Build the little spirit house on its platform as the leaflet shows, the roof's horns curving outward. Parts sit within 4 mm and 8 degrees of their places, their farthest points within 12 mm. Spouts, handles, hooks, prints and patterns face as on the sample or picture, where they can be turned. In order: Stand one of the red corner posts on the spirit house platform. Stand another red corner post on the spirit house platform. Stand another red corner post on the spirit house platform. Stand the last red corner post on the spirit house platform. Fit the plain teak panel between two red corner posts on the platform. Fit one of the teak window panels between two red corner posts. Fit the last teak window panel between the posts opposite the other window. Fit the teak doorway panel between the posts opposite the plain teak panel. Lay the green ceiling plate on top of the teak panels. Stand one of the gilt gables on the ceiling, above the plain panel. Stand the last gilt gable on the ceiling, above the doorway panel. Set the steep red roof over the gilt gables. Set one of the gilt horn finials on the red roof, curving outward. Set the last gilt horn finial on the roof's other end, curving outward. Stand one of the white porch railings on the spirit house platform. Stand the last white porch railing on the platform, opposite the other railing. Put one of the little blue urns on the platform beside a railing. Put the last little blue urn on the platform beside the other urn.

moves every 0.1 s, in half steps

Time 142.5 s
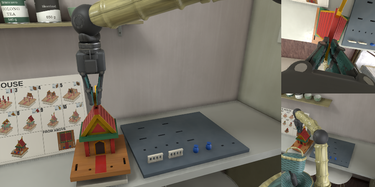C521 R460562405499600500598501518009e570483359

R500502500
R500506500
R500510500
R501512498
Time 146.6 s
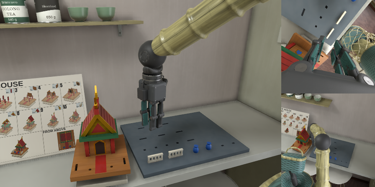C521 R507589410499600500556500417029e586471343

R515576500500536500500e481512522
R513584501500532500500e476516529
R508588501500526500500e461520524
R503576499501516498500e460520519
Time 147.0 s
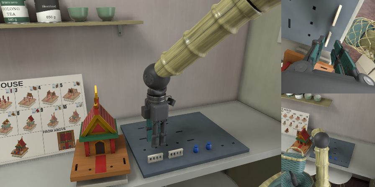C521 R510607410499600499534500406029e580475348

R499558497
R501534498
R503516499
hold
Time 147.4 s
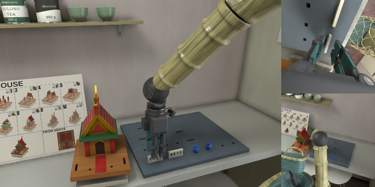C521 R510616410500600500531500405029e576477351

hold
hold
hold
R499512502
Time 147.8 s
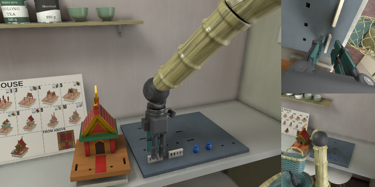C521 R510616410500600500531500405029e576477351

R497526501
R497534501502500501500
R500534500
R501524498
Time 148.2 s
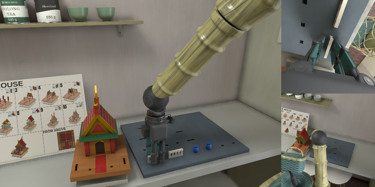C521 R509622411500600501531501405029e572479353

R500512500
R500504500
hold
R500500500500500500471
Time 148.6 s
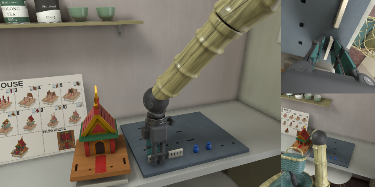C521 R510624410500600501531501405028e571480354

hold
hold
hold
R501496498
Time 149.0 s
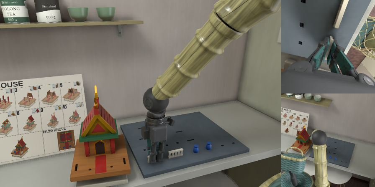C521 R510624411500600501531501405007e571480354

R501484498
R498466499
R492442494500492500500e532480484
R482424487500482500500
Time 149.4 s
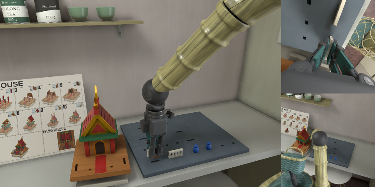C521 R509617410499600501534501406007e575477351

R466430478500472500500
R454448470498466499500
R444466464498462499500
R440476462500462500500e510506522
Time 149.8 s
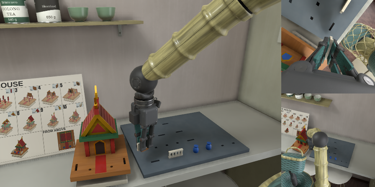C521 R498604403500600501559501419007e578475348

R438482458500462500500e512512541
R439486461499462502500e500514533
R437492460499462502500e486514520
R437494456499462502500e477514516
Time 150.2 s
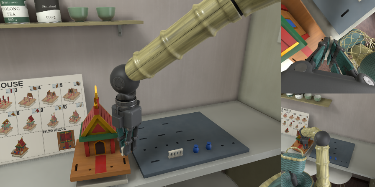C521 R484601393500600501579501439007e578478354

R437496456500462500500e474514514
R437496460500462500500
R435498459497462501500
R432498460499462502500
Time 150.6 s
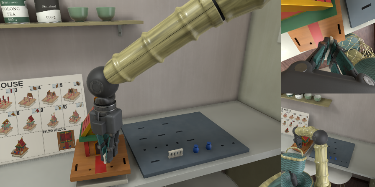C521 R472601386500600500592500461007e571481357

R433498463500462500500
R433498469500462500500e462528520
R431496486499462502500e468538541
R433498507499462502500e473552565
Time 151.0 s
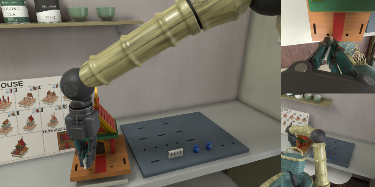C521 R455600380500600500600500494007e563488361

R438502529499462502500e472558571
R443508542500464500500e469554558
R459522536502474501500e470544537
R475536522502484501500
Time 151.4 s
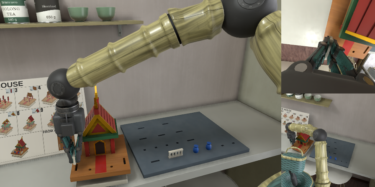C521 R444603387500600500599500517007e556500374

R490530508
R498516504
hold
hold
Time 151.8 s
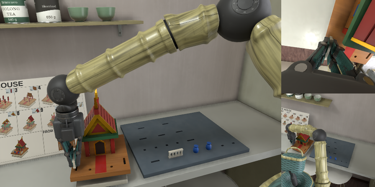C521 R444606388499600500598500518007e554502375

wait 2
R501502498
R502506496
R499512497497502501500
R498516499
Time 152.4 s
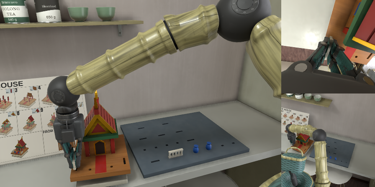C521 R444608387499600500598501518007e554502375

R500518500500500500500e499510513
R501516498e502514519
R500518500e502516521
R500518500e502516521
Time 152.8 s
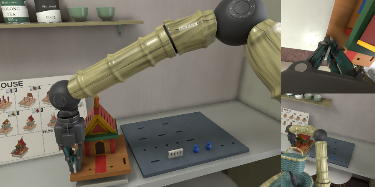C521 R444611387499600500598501517007e554505379

R500514500e500512513
hold
hold
hold
R500508500
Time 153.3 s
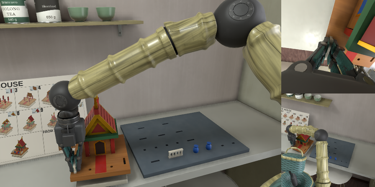C521 R444611387499600500598501517007e554506380

R500502500
R500500500
R500500500500500500517
hold
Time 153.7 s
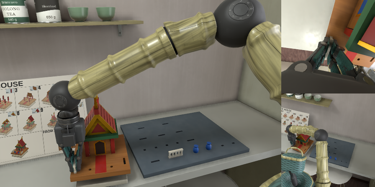C521 R444611387499600500598501518010e554506380

hold
hold
R500496500
R500484500
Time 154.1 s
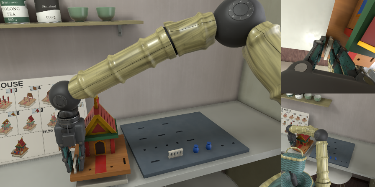C521 R444611388499600500598501518024e554506380

R502466496
R516446485500508500500
R532436473500518500500e538454475
R551456460500528500500e545446468
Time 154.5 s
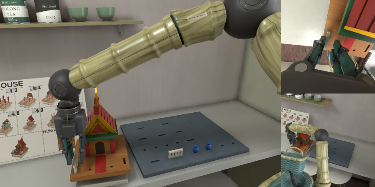C521 R446602386499600500599501513024e560499376

R566486455500536500500e549446461
R580504479500538500500e555452470
R587506511498538499500e560460483
R590504534498538499500e561466491
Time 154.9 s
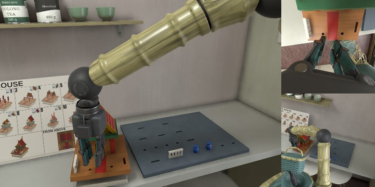C521 R461599379499600501599501487024e572488370

R586506539498538499500e559472492
R580504541498538499500e555476490
R581504544499538497503e551478488
R582504546501540498500e550478487
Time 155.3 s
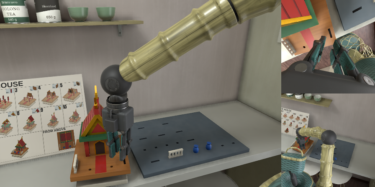C521 R482600390499600500589501455024e585482367

R580504545501538498500e548480487
R580504545500538500500e546482486
R580506545500538500500e543484487
R580504547501538498500e540484485
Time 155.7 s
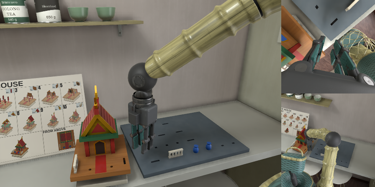C521 R500602400498600500572501431027e596478365

R580506547501538498500e537488486
R579512545501538498500e534488487
R579518545501538498500e526492490
R575528543501538498500e518494495
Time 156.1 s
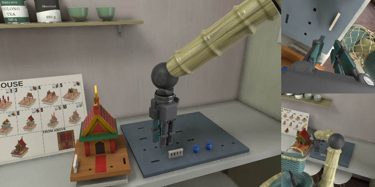C521 R518604410499600500549501413027e603476363

R570538540500536500500
R548546529500524500500
R528546515501512498500
R511532505501504498500
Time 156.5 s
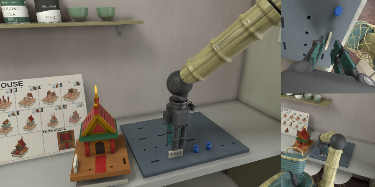C521 R529614417499600500532500405027e604477365

R504516502501502498500
hold
hold
R498500499
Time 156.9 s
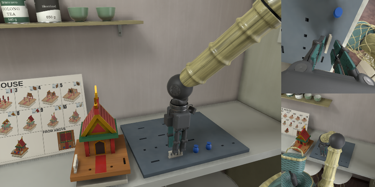C521 R530616417499600500531500405027e602477365

hold
R498502499
R498512499
R498524499
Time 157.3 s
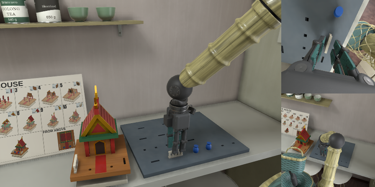C521 R530617417499600500531501405027e602478365

R500534500e488512517
R500536500e487512518
R500524500
R499512497
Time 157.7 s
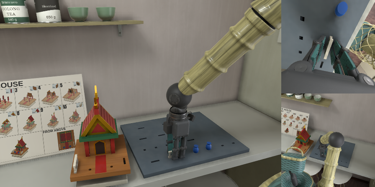C521 R530623417499600500531500405027e599480369

R499504497
hold
hold
R500500500500500500473
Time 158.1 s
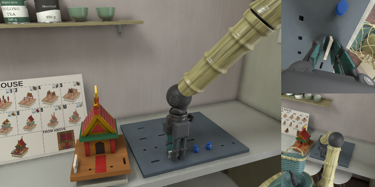C521 R529624417499600500531500405027e598480369

hold
hold
hold
hold
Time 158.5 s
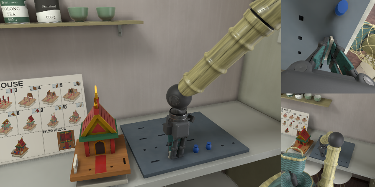C521 R529624417499600500531500405007e598480369

hold
R500492500
R500478500
R496460498500494500500
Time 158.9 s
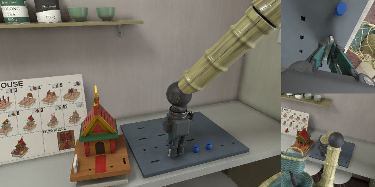C521 R529621417499600500531501405007e599479368

R490444493500486500500e533488486
R482446487500476500500
R475460482500468500500
R466476478500464500500
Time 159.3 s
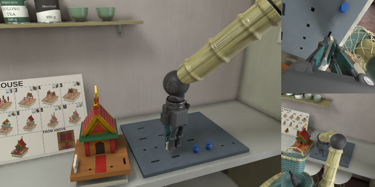C521 R525611414499600501550501413007e605477365

R462482476500464500500
R462488476500462500500e503510517
R461490474500462500500e503512523
R461492475500464500500e497512521
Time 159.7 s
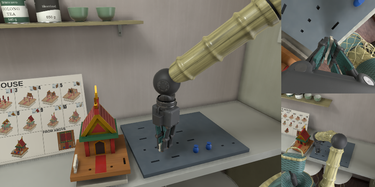C521 R517608408500600501572501431007e605479368

R459494475499464502500e494512519
R459496475498464499500e491514520
R460494477500464500500
R458494481500464500500
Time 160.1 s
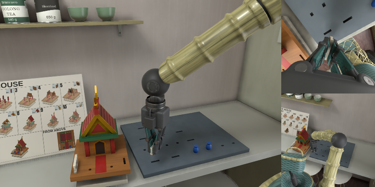C521 R509607404500600501587501450007e603481372

R458494481500462500500
R455494482499462502500
R455494484499464502500e487520529
R456494485500464500500e482522529
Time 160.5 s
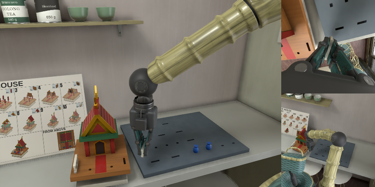C521 R499606400499600500597501477007e599485377

R456496486500464500500
R456496486500464500500
R453496487500462500500
R455500488500468500500
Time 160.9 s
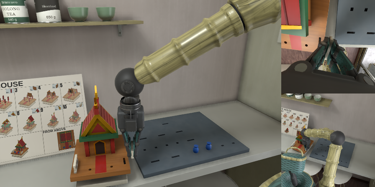C521 R488605396500600500600500508007e594489382

R457506489499474502500e473522521
R467508491499482502500e479518517
R483508494e488510508
R496506498e497504503
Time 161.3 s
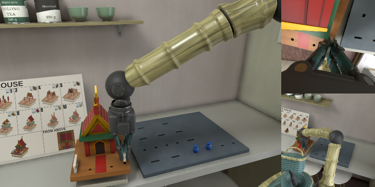C521 R482607395499600500598501519007e589493385

Re499500502
hold
hold
hold
R501502498
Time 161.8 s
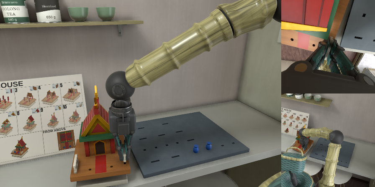C521 R482607395499600500598501518007e589493385

R501506498
R501512498501502498500
R498516499
R498516499500500500500
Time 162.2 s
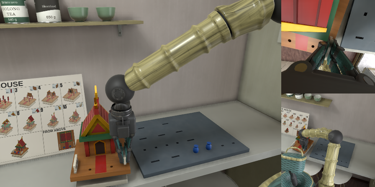C521 R482609395500600500598500517007e587493385

R500516500
R500520500
R498520499
R498516499e497510507
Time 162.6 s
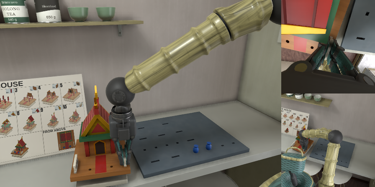C521 R482611395500600500598500518007e586494385

hold
hold
hold
R498508499
R498502499
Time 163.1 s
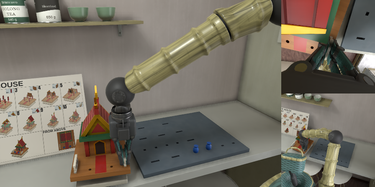C521 R482611395500600500598500517007e587494385

R498500499
R500500500500500500517
hold
hold
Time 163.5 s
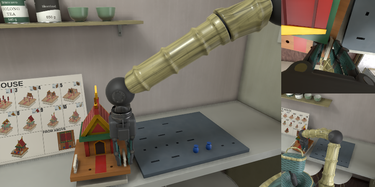C521 R482611395500600500598500517024e587494385

hold
R498498499
R498484499
R503468499500498500500
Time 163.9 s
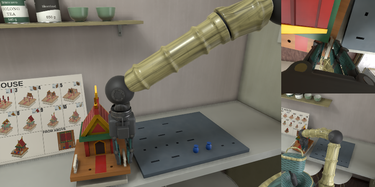C521 R482609395500600500598500518024e587494385

R516452503500488500500
R533444509500476500500e559494511
R549456513500468500500e573502522
R560478518500464500503e573508527
